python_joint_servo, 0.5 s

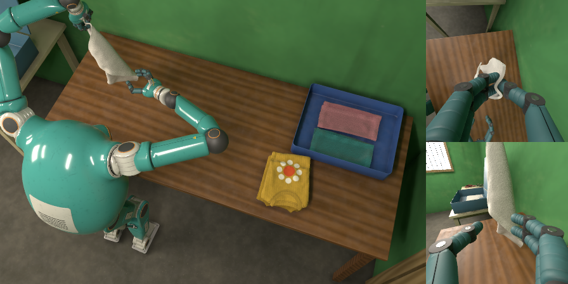R joints 81 86 -74 130 -155 -10 -30, 436 -57 294, 30 94 -17, 95 -31 0, 45, tips 0 -32 145, 12 31 147, -12 31 147. L joints 153 54 -101 81 -65 99 38, 501 144 496, 31 20 -93, 93 -26 25, 0, tips 0 8 146, 12 -3 147, -12 -4 147. Torso joints 453. Base. Camera -439 -794 1775, 42 18 -89, 34 -94 -3
right.servo_j([1.418, 1.505, -1.295, 2.266, -2.711, -0.171, -0.518])
right.gripper.move(0.045)
right.move_thumb(0.000, -0.032, 0.145)
right.move_index(0.012, 0.031, 0.147)
right.move_middle(-0.012, 0.031, 0.147)
left.servo_j([2.678, 0.947, -1.771, 1.410, -1.139, 1.723, 0.657])
left.gripper.move(0.000)
left.move_thumb(0.000, 0.008, 0.146)
left.move_index(0.012, -0.003, 0.147)
left.move_middle(-0.012, -0.004, 0.147)
torso.move(0.453)
base.move(0.000, 0.000, 0.000)

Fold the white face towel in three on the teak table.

right.gripper.move(0.046)
right.move_index(0.012, 0.031, 0.146)
left.servo_j([2.692, 0.993, -1.801, 1.398, -1.032, 1.680, 0.944])
left.move_thumb(0.000, -0.018, 0.131)
left.move_index(0.012, 0.017, 0.136)
left.move_middle(-0.012, 0.017, 0.136)
